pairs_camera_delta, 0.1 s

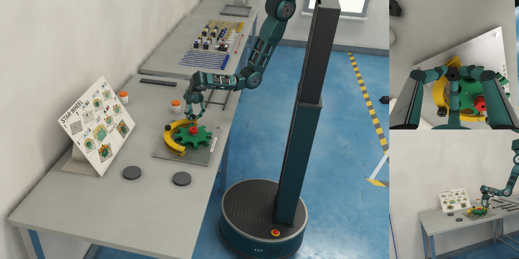R -8 -68 1846, -2 83 56, 37 53 -76, 26, tips 0 -24 154, 18 10 152, -17 10 152. Base. Camera 1053, 2 -83 -56

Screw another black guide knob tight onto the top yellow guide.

position x=+2 y=+2 z=-4 rotation rx=-0.1 ry=-0.1 rz=-0.2 grip=+2 thumb thumb_x=+0 thumb_y=+2 thumb_z=-2 index index_x=+3 index_y=+2 index_z=+0 middle middle_x=-3 middle_y=+1 middle_z=+0 | base forward=+0 left=+0 turn_left=+0.0
